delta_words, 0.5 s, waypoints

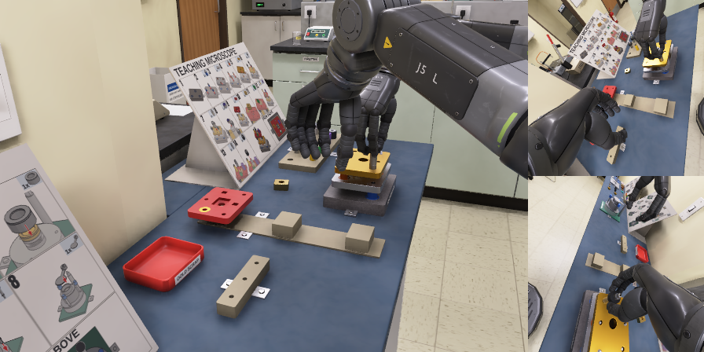R 207 310 849, 0 100 0, -66 0 -75, 18, tips 15 29 124, 24 62 125, 6 63 125, -10 40 59, -21 40 54. L 90 236 620, 0 100 0, 39 0 -92, 36, tips 15 -21 124, 21 -72 125, 4 -72 125, -13 -73 121, -27 -75 109. Base. Camera 439, -1 40 92, 100 2 0

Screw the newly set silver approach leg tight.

R left 2 up 1 near 1 cw 55 close 15t503515496i499494498m500492497r499502497l500501498 L right 0 close 1t500500500i500500500m500500500r500500500l500500500 B500500500
